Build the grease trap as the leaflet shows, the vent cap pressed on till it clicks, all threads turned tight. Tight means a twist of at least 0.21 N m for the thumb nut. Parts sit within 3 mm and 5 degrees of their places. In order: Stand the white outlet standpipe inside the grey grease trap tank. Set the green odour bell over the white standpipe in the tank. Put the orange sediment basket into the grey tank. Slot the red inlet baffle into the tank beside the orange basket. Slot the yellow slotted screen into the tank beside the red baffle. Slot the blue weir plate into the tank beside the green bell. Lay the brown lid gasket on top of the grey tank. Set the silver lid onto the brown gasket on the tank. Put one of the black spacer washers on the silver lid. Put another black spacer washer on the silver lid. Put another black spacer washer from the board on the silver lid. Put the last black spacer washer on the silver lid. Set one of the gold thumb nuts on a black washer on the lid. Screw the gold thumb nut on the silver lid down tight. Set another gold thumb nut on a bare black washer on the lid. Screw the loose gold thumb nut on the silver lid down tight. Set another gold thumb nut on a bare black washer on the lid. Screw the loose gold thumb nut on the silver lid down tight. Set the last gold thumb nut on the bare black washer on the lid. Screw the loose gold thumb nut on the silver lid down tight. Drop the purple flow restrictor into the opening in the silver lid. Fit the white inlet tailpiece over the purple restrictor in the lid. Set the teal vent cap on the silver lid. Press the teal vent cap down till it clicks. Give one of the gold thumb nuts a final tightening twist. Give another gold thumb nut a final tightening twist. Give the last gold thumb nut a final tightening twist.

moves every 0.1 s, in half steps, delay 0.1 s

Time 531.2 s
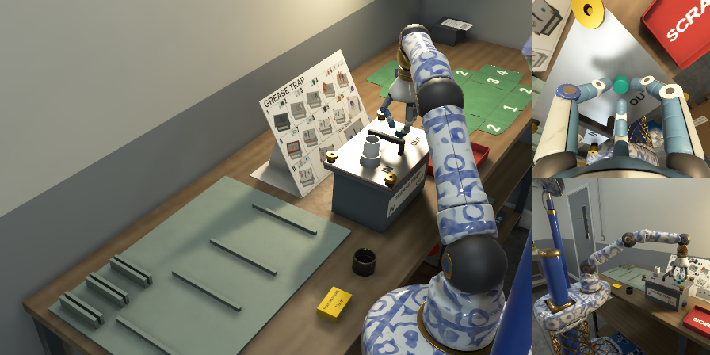C535 R591711604500600500590500457035t500474646i522512646m478513646e587648522

R510478469499464498500t500498500
R510490466499462498500
R510496469500462500500t500499500i501501500
R510498469500464500500
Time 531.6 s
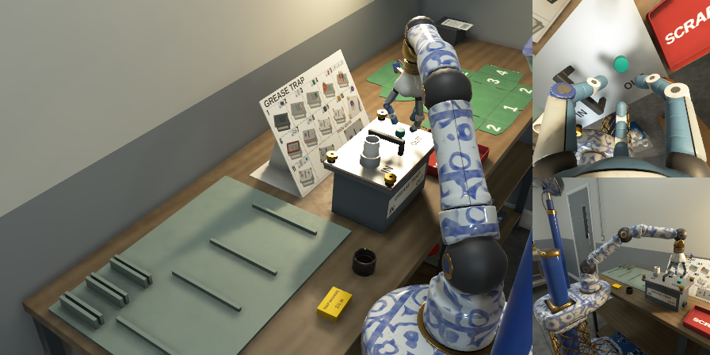C535 R593705597501600500598499481046t500469646i527515646m473516647e588639516

R507500475500472500500m499500500
R506500484500480500500
hold
R500498497
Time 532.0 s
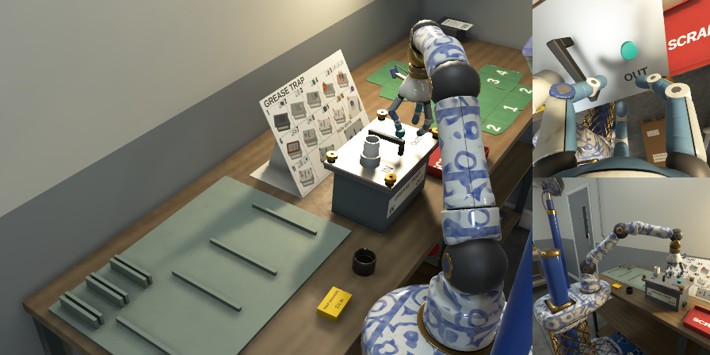C535 R595705592500600501600500503047t500468646i528516646m473516647e589633511

hold
hold
hold
B500493500
B500483500
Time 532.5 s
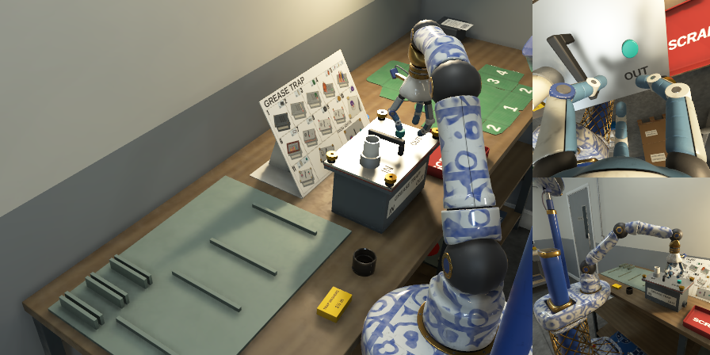C535 R595705592500600501600500504047t500468646i528516646m472516647e589633511

B500471500
B500463500
B501459501
B501461501
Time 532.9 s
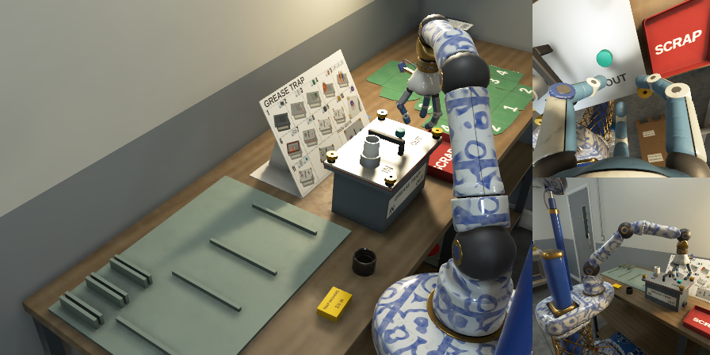C535 R603705602500600501600500504047t500468646i528516646m472516647e596633519

B500465500
B500474500
B500485500
hold
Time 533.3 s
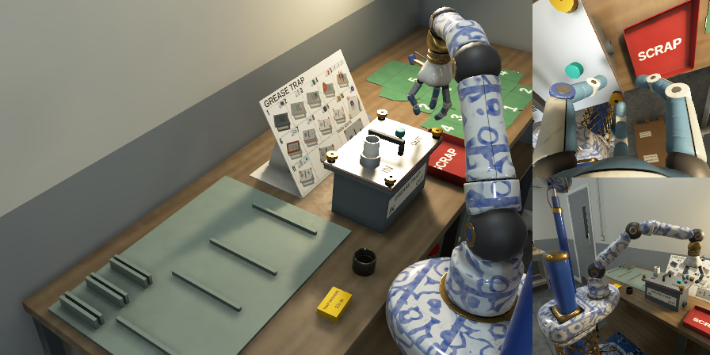C535 R611705613500600501600500504047t500468646i528516646m472516647e605633531

hold
hold
hold
hold
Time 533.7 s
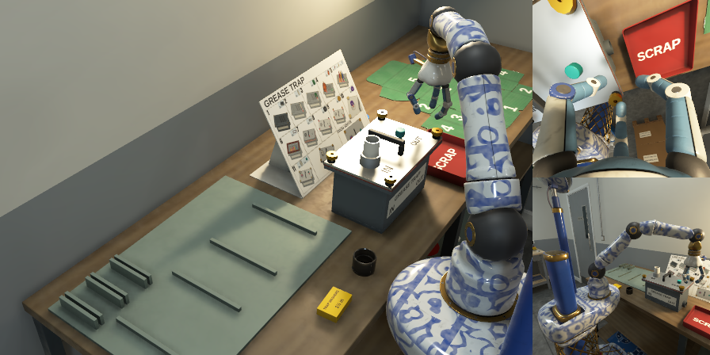C535 R611705613500600501600500504047t500468646i528516646m472516647e605633532

R503500493500492500500
R504500485500482500500
R507500478500474500500
R509500474500470500500
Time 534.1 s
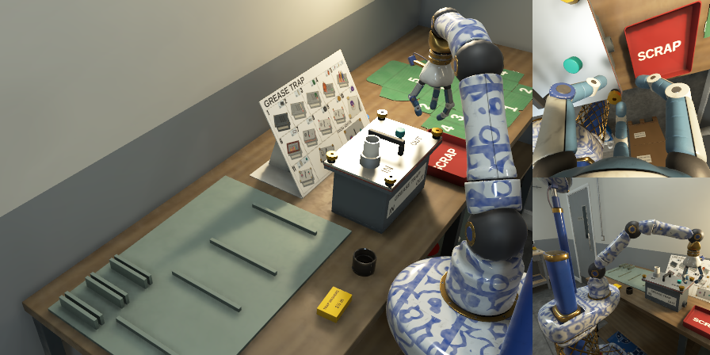C535 R612705611500600501599500513047t500468646i528516646m472516647e606632531

R509502472499466498500
R509504472499464498500
R509512472498466501500
R509520472498468501500
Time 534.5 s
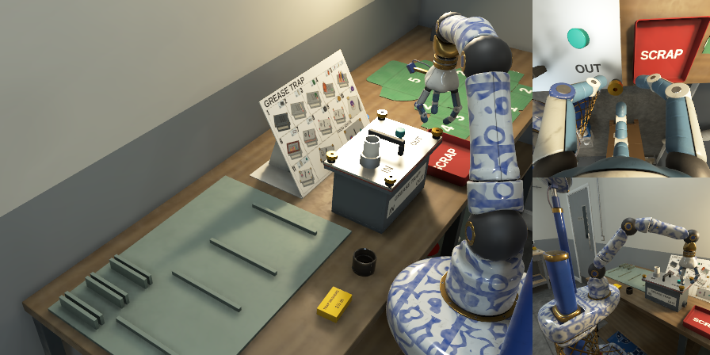C535 R614706605500600501593499538047t500468646i528516646m472516647e607627526

R508522477500474500500
R506518484500480500500
R501510492
hold
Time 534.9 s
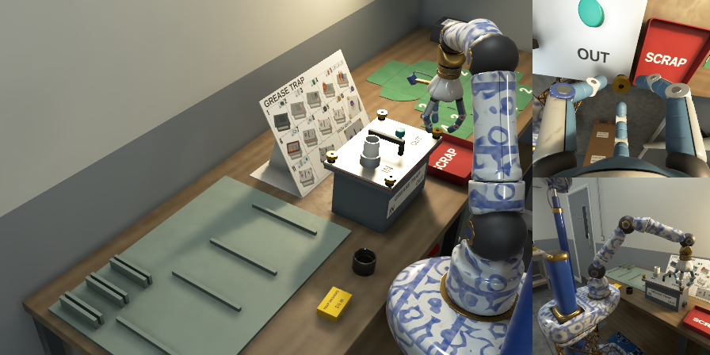C535 R615710601500600500584500554047t500468646i528516646m472516647e609625523

hold
R500500500
R500502500t500502500i498499500m503499500
R501510502t500508500i494496500m508496500
R501518504t500512500i490495500m511494500
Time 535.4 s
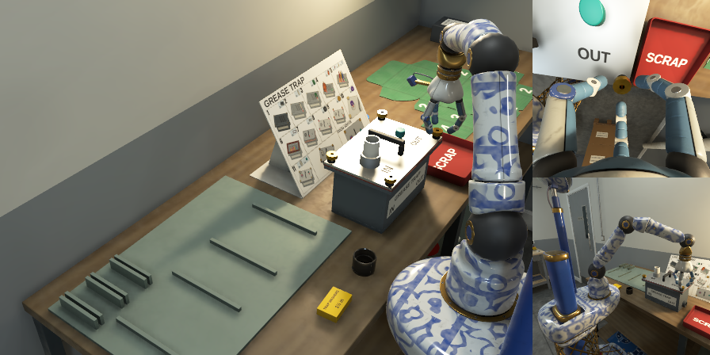C535 R615711601500600500584500553045t500469646i527515646m474515647e609625523

R501520502t500512500i490495500m511494499
R500518500i490494500m505497499
R500510500t500499500i496498500m502499500
Rt500506497i495497497m507496497
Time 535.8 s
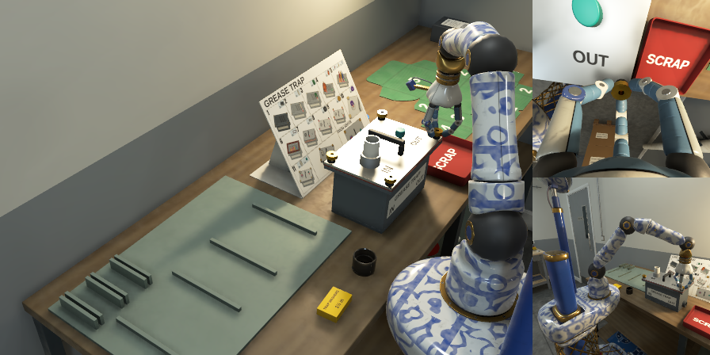C535 R615714601500600500584500553025t500479647i518510647m482510647e609626524

R502504499500502500500t500515492i484491490m518489490
R502504499500504500500t500524488i475486483m527484482
R502502499500506500500t500524487i473486482m528483480
R502500499499508498500
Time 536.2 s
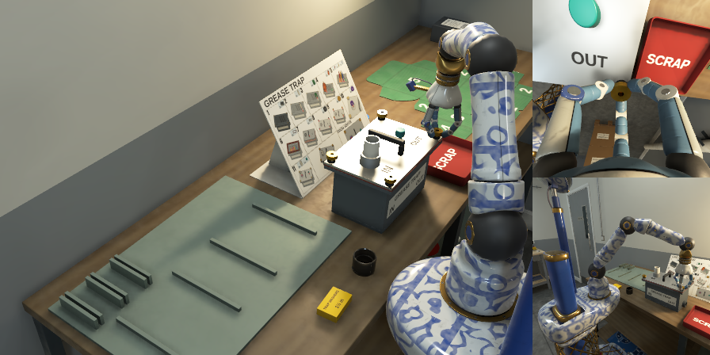C535 R615715601500600500586500552022t500480646i517509645m484510646e609626524

R502500499499516498500t500523488
R503500500500526500500
R503500500500530500500i473488483
R501500502500530500500
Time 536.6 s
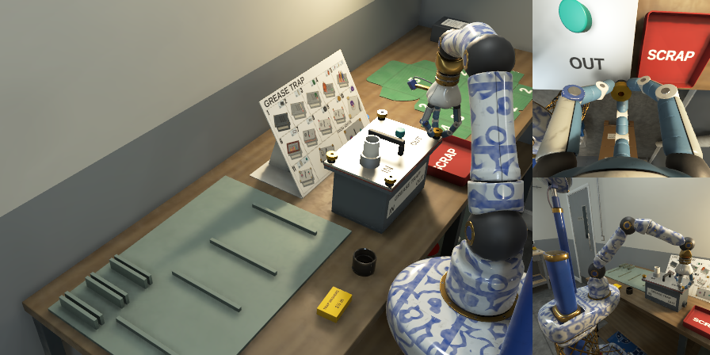C535 R615715601500600500592500539022t500481646i518507645m486511646e608626524

R501500502500530500500i470491482m524480481
R501500502500530500500
R501500502500530500500i469494482m523477481
R501500502500528500500
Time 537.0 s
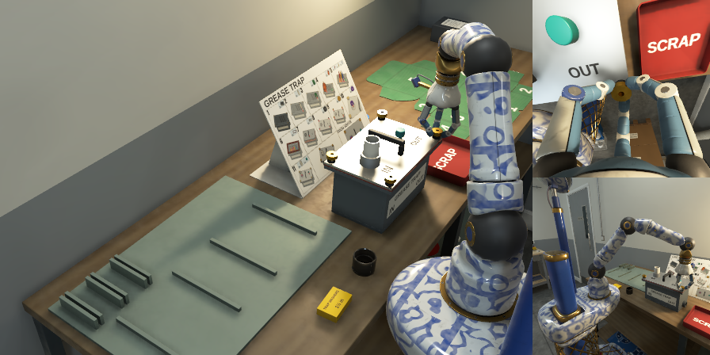C535 R615715601500600499598500519022t500481646i519504645m487513645e607626525

R501500502500524500500i468497482m521475481
R501500502502516499500m520473481
R503500500502512499500i467499482
R503500500500512500500i467500483m519471481
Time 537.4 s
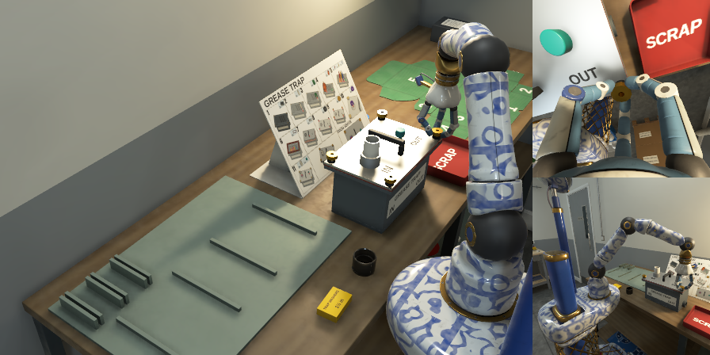C535 R615715601500600500600500505022t500481646i519504645m488514645e606626525

R503500500500512500500
R500500500500498500500t501522488i466501483m518470481
R500500500
Rt501522488i467499483m518469481
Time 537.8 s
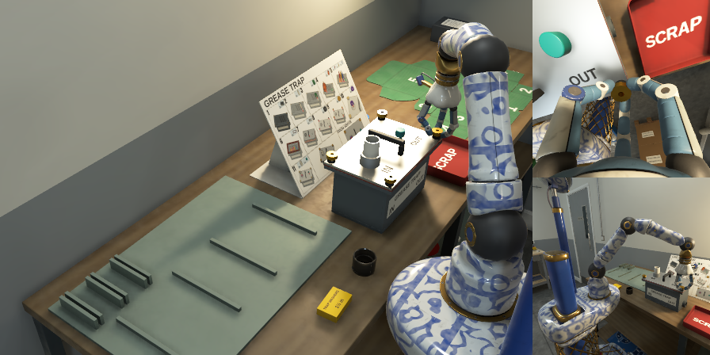C535 R615715601500600500600500504021t500481646i515511645m488513645e606626525

Rt501523488i474491484
hold
Rt501518491i481492489m516477485
Rt500506498i493497497m506493497
Rt500499500i500501500m499500500
Rt500499500i500501500m499500500
Rt500498500i500501500m498500500
R500500500i501501500m498500500
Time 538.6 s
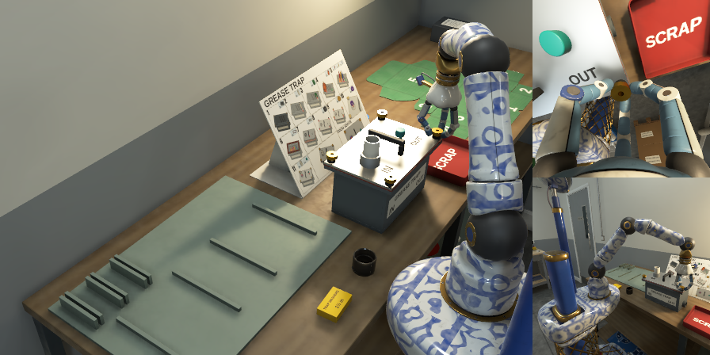C535 R615715601500600500600500504026t500478647i515514646m486515646e606626525

Rt500495500i505503500m493501500
Rt500491500i512504500m487503500
Ri510502501m488502501
Ri507500501m493500501
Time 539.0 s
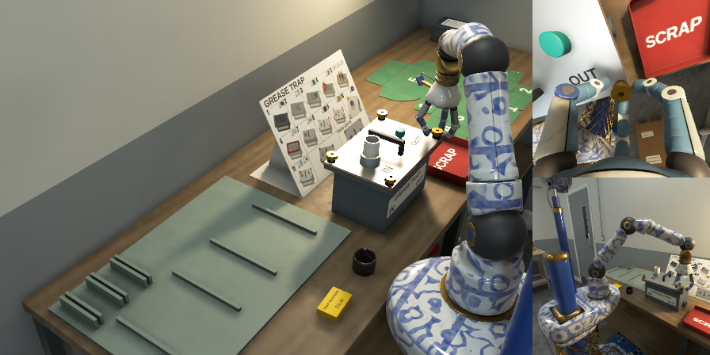C535 R615715601500600500600500503040t500471647i522517646m478517646e606626525

Ri503499501
Ri502499500m499499500
hold
Ri501500500
hold
R500498500
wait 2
R500498500
